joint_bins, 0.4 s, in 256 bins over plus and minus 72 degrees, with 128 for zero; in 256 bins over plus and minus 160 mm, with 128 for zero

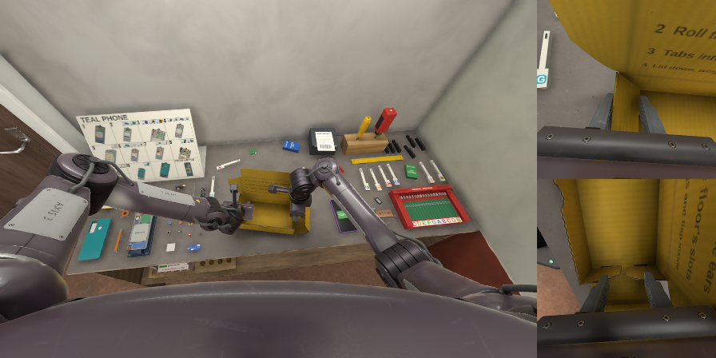R joints 23 11 -31 69 -74 -68 14, 456 -97 868, 1 0 -100, 100 -8 1, 49. L joints 65 24 -131 84 -3 -46 125, 499 101 842, 64 -7 -77, -11 -99 0, 35. Torso joints 915. Base. Head 0 57. Camera 122 2 1613, 54 0 -84, 0 -100 0

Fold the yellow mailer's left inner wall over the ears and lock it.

128 128 128 128 128 128 128 114 127 126 124 127 137 125 125 81 128 128 128 128 128 128
